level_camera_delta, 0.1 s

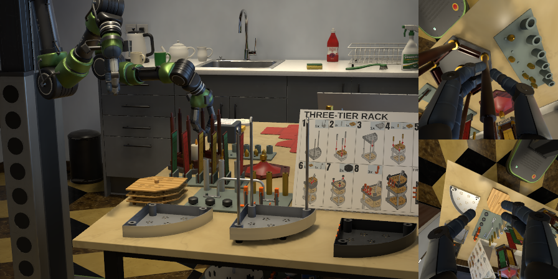R -275 279 1880, 0 100 0, -22 0 98, 45, tips 0 -31 145, 12 31 147, -12 31 147. L -31 520 2412, 5 100 3, 84 -6 54, 4, tips 0 10 145, 12 -12 147, -12 -10 147. Base. Camera 639, -1 22 97, 100 2 0

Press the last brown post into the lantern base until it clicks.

R500500500500500500501t500500500i500500499m500500499 L500498500500500500505t500503500i500497500m500497500 B500500500
